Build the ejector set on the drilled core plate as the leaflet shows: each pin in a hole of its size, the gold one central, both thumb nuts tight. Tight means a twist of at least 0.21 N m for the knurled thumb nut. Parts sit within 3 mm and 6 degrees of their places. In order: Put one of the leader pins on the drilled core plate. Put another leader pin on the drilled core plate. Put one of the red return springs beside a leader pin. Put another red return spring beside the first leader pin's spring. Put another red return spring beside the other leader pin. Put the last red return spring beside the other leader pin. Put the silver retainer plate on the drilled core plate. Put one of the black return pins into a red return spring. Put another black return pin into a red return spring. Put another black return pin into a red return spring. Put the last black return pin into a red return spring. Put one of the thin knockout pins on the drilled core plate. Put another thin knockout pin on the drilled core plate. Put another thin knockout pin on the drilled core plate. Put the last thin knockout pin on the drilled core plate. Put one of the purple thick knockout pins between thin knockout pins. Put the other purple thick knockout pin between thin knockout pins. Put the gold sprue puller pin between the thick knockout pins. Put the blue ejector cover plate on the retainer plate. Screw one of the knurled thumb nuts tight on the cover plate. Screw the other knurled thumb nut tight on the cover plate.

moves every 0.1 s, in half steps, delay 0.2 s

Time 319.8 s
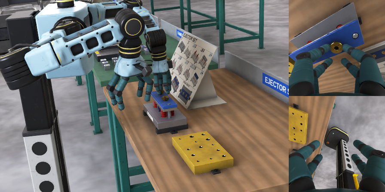C519 R483600527492599511419500442070t519456631i519543631m481543631r481457631e415566507 L510642662507600497541500591023t519518631i519479631m481484631r481516631e480565733

L479498492500646500500t500489497i500517494m500508497r500492497
L476498495500646500500t500490497r500496499e503490497
L477498500500646500500m500504499
L476498503500646500500
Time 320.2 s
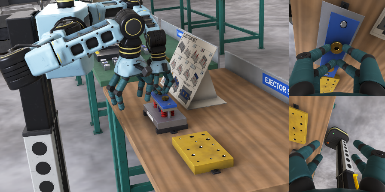C519 R483600527492599511419500442070t519456631i519543631m481543631r481457631e415566507 L507642660503600492595500532021t519518630i519481630m481494627r481507627e480564732

L477498508500646500500
L480498513499646502500
L480500517499646502500
L484500520499646502500e502492499
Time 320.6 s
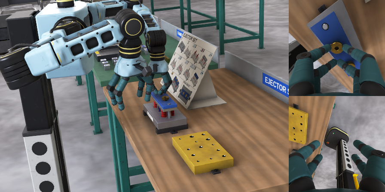C519 R483600527492599511419500442070t519456631i519543631m481543631r481457631e415566507 L503642660496600493588500453021t519518631i519481630m481494627r481507627e480563732

L487500521500646500500e504486495
L493498523500646500500i500515495
L497498524500646500500
L501498523500646500500
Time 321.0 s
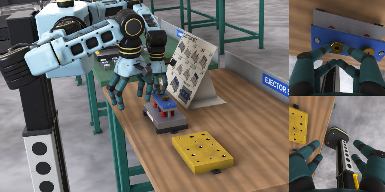C519 R483600527492599511419500442070t519456631i519543631m481543631r481457631e415565507 L501642663492600499515500401021t519518631i519481630m481494627r481507627e481562732

L506500523500646500500
L510500522500646500500
L513500519500646500500e504486493
L516500515500646500500
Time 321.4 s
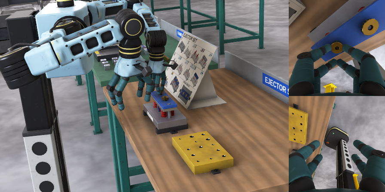C519 R483600527492599511419500442070t519456631i519543631m481543631r481457631e415565507 L502642666493600505446500416021t519519631i519482631m481494627r481507627e481561731

L517498511500646500500
L519498508500646500500
L520500502500646500500
L520500497500646500500
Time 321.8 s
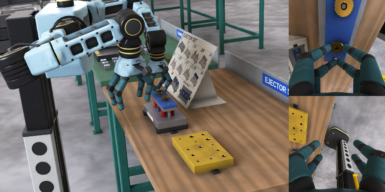C519 R483600527492599511419500442070t519456631i519543631m481543631r481457631e415565507 L505642668499600508402500482021t519518631i519481631m481494627r481507627e481559731

L516500494500646500500i500514495m500503499r500497499
L515498490500646500500e501488496
L511498491500622500500t500495498i500507497m500501499r500499499e501488496
L506500493500582500500t500501500i500501500m500500499r500500499
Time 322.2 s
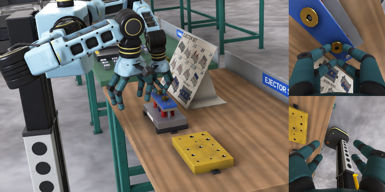C519 R483600527492599511419500442070t519456631i519543631m481543631r481457631e415566507 L508642667505600506427500568021t519518631i519481631m481494627r481507627e481558730

L503500497500542500500t500503500i500498500m500498500r500502500
Lt500505500i500497500m500496500r500504500
Li500496500m500495501r500505501
hold
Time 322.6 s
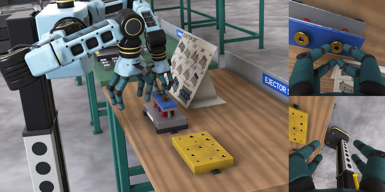C519 R483600527492599511419500442070t519456631i519543631m481543631r481457631e415566507 L510642666507600504455500589025t519520631i519479631m481492627r481508627e482557730

L498498501i500499500m500491502r500508502
Lm500490502r500509502
Lm500491502r500509502
Lm500494502r500507502
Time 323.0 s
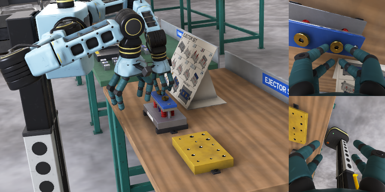C519 R483600527492599511419500442070t519456631i519543631m481543631r481457631e415566507 L510642666507600504456500590031t519524631i519476631m481485629r481515629e482557730

L496500505500478500500m500496501
L491500510500436500500
L488500513500398500500
L483498514501374498500
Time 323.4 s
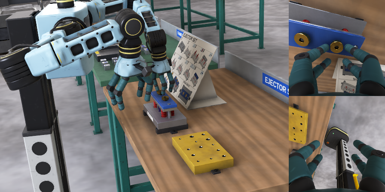C519 R483600527492599511419500442070t519456631i519543631m481543631r481457631e415566507 L510642666507600504451500587031t519524631i519476631m481478631r481522631e482557730

L482498511501366498500
L481498509501364498500e499504502
L477500506500364500500e499506502
L479500502500364500500e499506502
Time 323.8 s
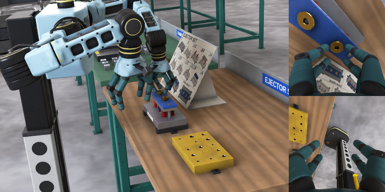C519 R483600527492599511419500442070t519456631i519543631m481543631r481457631e415566507 L507642668503600508407500536031t519524631i519476631m481477631r481523631e481559730

L478500498500364500500e499506502
L479500494501364498500
L482500491500364500500
L484500489500362500500
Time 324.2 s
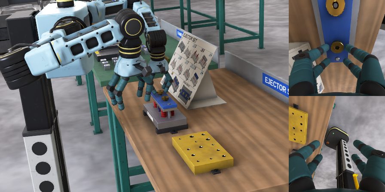C519 R483600527492599511419500442070t519456631i519543631m481543631r481457631e415566507 L503642668496600507412500453031t519524631i519476631m481477631r481523631e481559731

L487500486500362500500
L490500485500362500500
L492500483501364498500e498506501
L497498482501364498500e500504500
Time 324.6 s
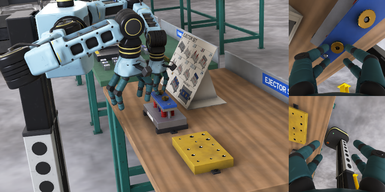C519 R483600527492599511419500442070t519456631i519543631m481543631r481457631e415566507 L501642665492600502470500405031t519524631i519476631m481477631r481523631e481562731

L501498482500364500500e497502503
L505498483500364500500e499504502
L508500486500364500500
L512500487500364500500
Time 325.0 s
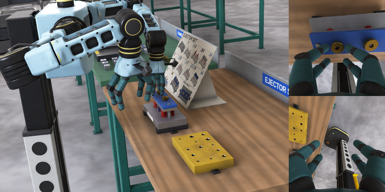C519 R483600527492599511419500442070t519456631i519543631m481543631r481457631e415566507 L501642662492600497536500407031t519524631i519476631m481477631r481523631e480562732

L514500489500362500500
L515500492500362500500
L516500496501362498500e499502502
L518498501501364498500e500498500
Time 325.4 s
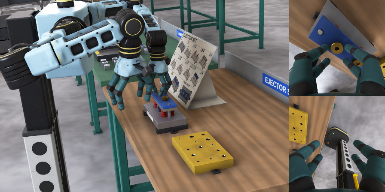C519 R483600527492599511419500442070t519456631i519543631m481543631r481457631e415566507 L504642660497600492595501468031t519524631i519476631m481477631r481523631e480564732

L517498505501364498500
L516498509500364500500
L513500512498364499500
L513500514498364499500
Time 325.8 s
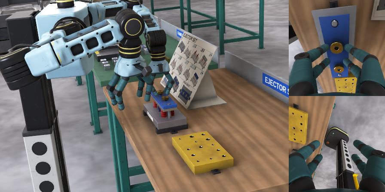C519 R483600527492599511419500442070t519456631i519543631m481543631r481457631e415566507 L507642660503600493594500534031t519524631i519476631m481477631r481523631e480564732

L509500517501362498500e500504500
L507500519500362500500
L503498518500384500500t500496500i500505500m500504500r500496500
L500500513500422500500
